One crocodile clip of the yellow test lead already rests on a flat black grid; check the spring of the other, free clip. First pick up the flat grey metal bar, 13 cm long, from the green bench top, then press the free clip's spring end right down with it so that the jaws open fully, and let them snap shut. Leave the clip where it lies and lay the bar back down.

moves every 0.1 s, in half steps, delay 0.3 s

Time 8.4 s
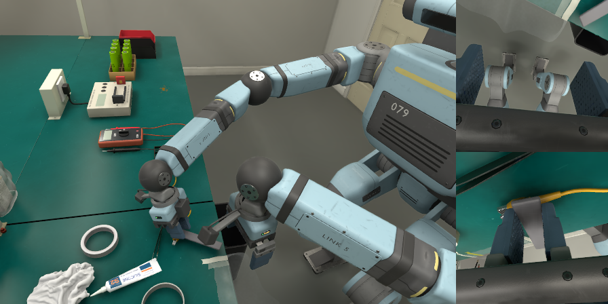C538 R483660365532593482533506594023e528594449 L521627337500600500456500590094e608595291

R469454567500514500500
R457470586500526500500
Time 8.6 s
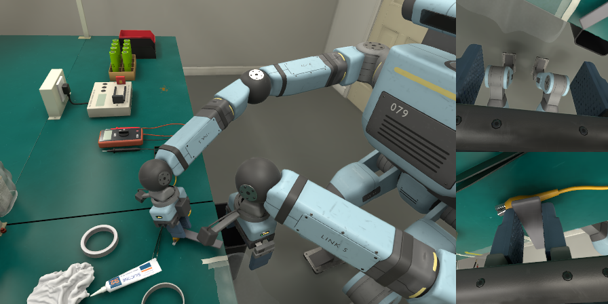C538 R483658366534593484532504595023e527591450 L520628337500600500456500590094e608595291

R455486588501534499500
R453492587503542497500
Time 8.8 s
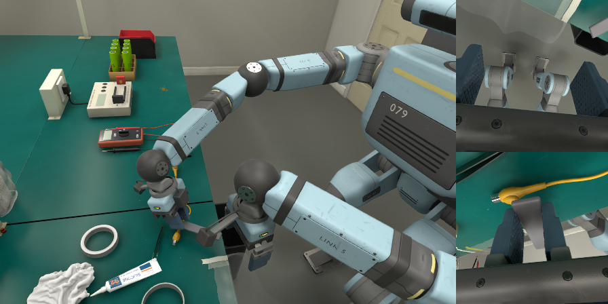C538 R481653370533593484535504594023e526589453 L520628337500600500456500590094e608595291

R453496587503548497500
R453502587501550499500
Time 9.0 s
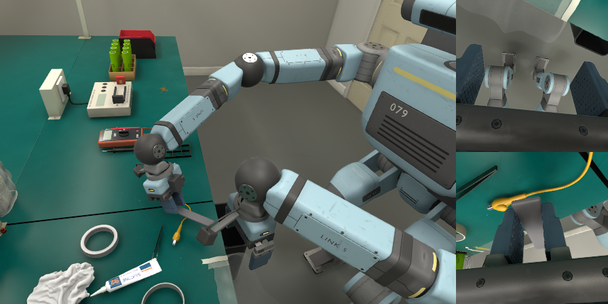C538 R476651380531593480545504589023e523586463 L520628337500600500456500590094e608595291

R452506586501552499500e498490579
R452510586501548499500e499490567
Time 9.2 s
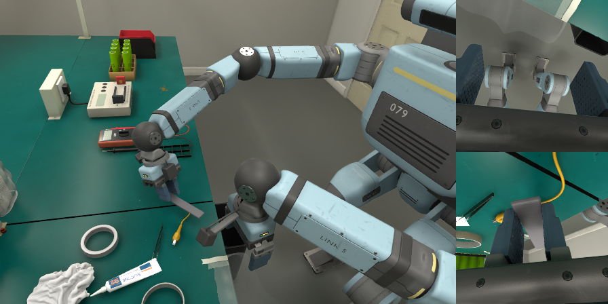C538 R471650390529593476560503580023e521585473 L520628337500600500456500590094e608595291

R453514587501540499500
R456524584501532499500
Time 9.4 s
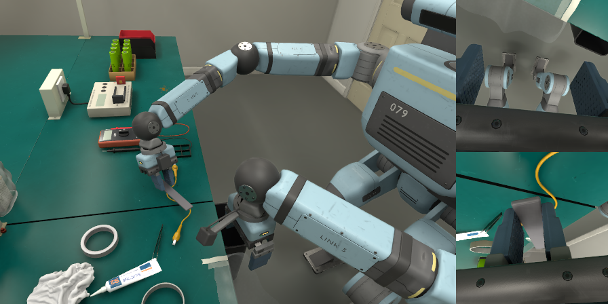C538 R466651399524593471574502567023e521584482 L520628337500600500456500590094e608595291

R460534580501526499500
R469538564500516500500
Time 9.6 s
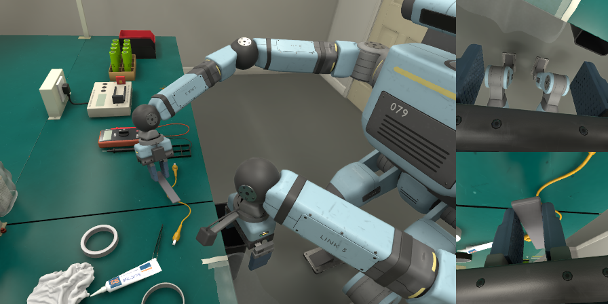C538 R461652409519593468585501553023e521583490 L520628337500600500456500590094e608595291

R478538545500506500500
R487532523
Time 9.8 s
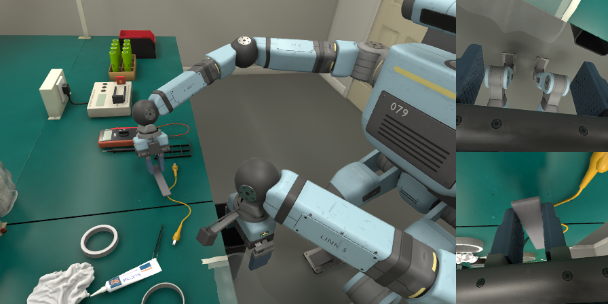C538 R456655418516593466590500543023e521584496 L520628337500600500456500590094e608595291

R496524510
R500510503
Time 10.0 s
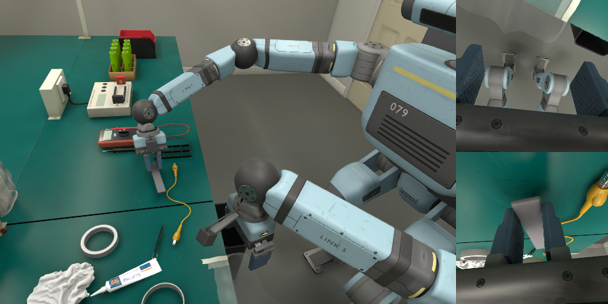C538 R453659424514593465592500539023e522587499 L520628337500600500456500590094e608595291

R500502500
hold
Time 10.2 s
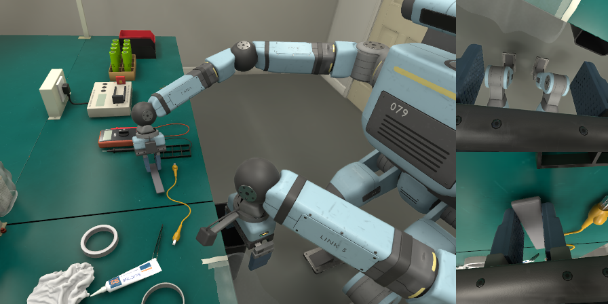C538 R452663427515593466592500538023e522589499 L520628337500600500456500590094e608595291

hold
hold
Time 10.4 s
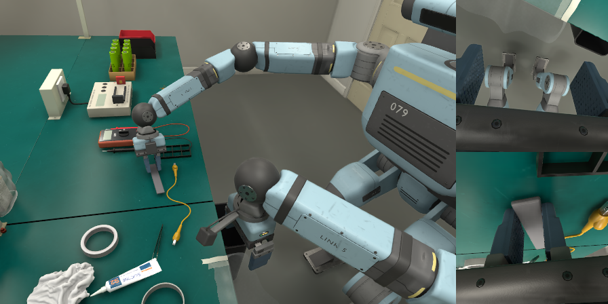C538 R452663427514593466592500539023e522590499 L520628337500600500456500590094e608595291

hold
R500502500500500500524
hold
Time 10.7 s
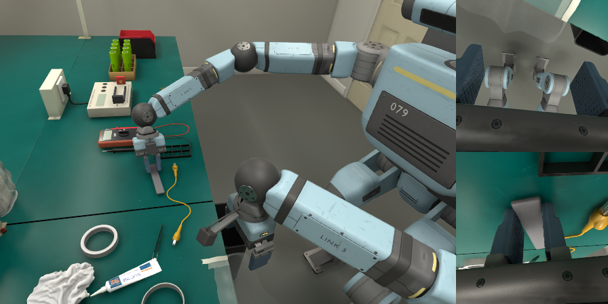C538 R452663427514593466592500539023e522590499 L520628337500600500456500590094e608595291

hold
hold
hold
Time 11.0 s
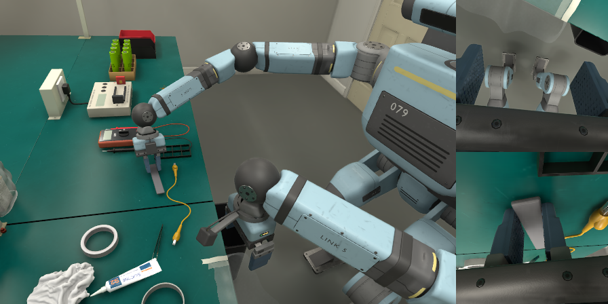C538 R452663427514593466592500539024e522590499 L520628337500600500456500590094e608595291

hold
R500496500
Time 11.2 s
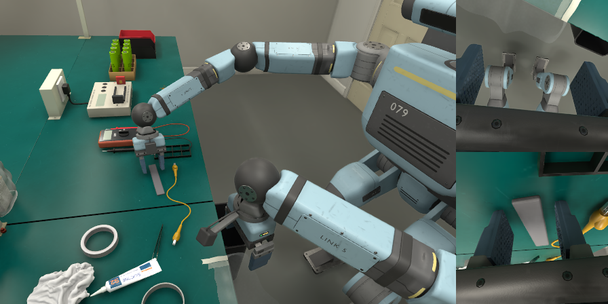C538 R452663427514593466592500539047e522590499 L520628337500600500456500590094e608595291

R500484500
R503464500
R507440501
R512426505e503454530
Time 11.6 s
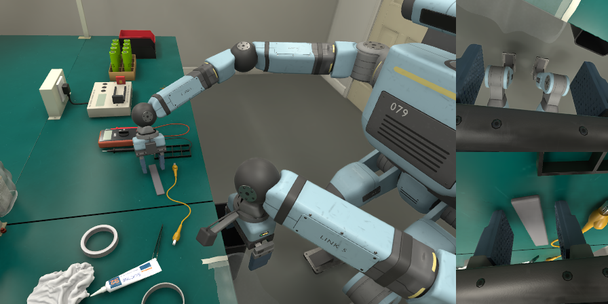C538 R452662427514593466592500539047e522590499 L520628337500600500456500590094e608595291

R520426508e504452534
R524440509e507464536
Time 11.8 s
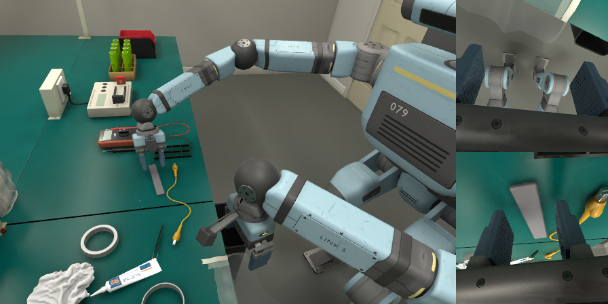C538 R452658427514593466592500539047e522588501 L520628337500600500456500590094e608595291

R522460506e505474527
R513482504
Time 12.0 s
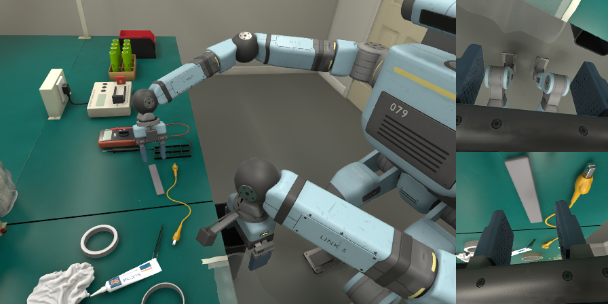C538 R454649427514593466592500539047e522583504 L520628337500600500456500590094e608595291

hold
hold
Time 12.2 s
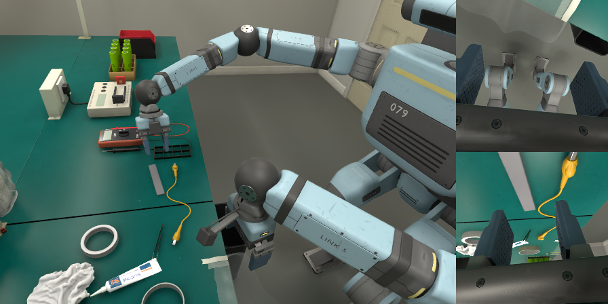C538 R457643428514593466592500539047e523578508 L520628337500600500456500590094e608595291

hold
hold
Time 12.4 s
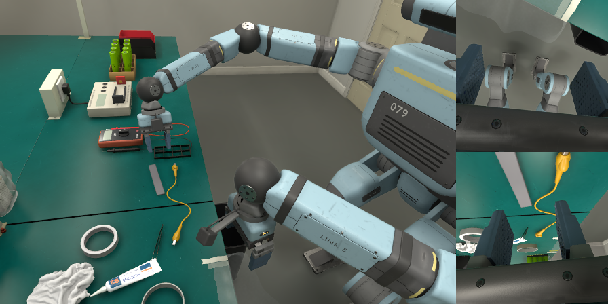C538 R458642428514593466592500539047e523577510 L520628337500600500456500590094e608595291

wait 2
R501500501
hold
R500500500
hold
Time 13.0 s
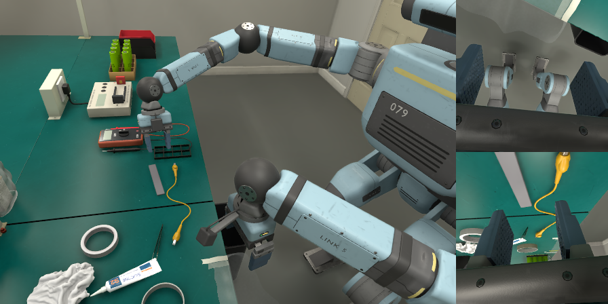C538 R458642428514593466592500539047e523577510 L520628337500600500456500590094e608595291

hold
hold
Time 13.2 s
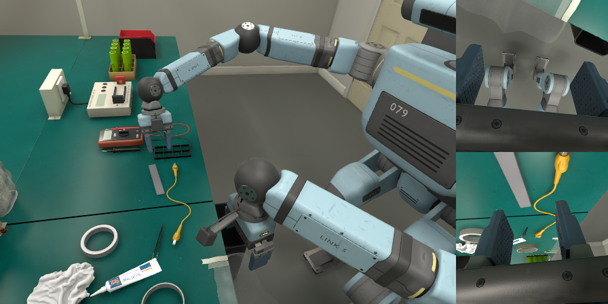C538 R458642429514593466592500539047e523577510 L520628337500600500456500590094e608595291

hold
hold
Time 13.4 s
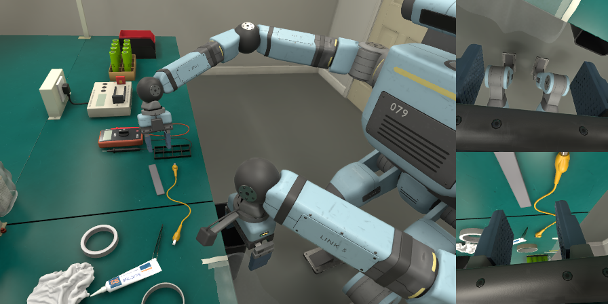C538 R458642429514593466592500539047e523577510 L520628337500600500456500590094e608595291

hold
hold
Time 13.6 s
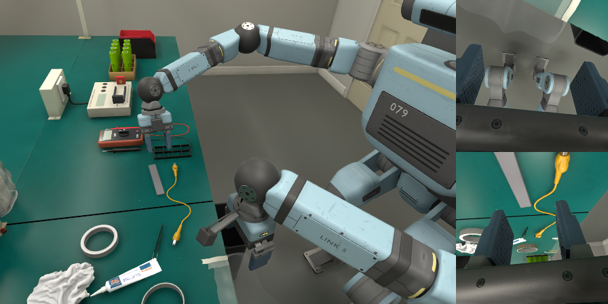C538 R458642429514593466592500539047e523577510 L520628337500600500456500590094e608595291

hold
hold
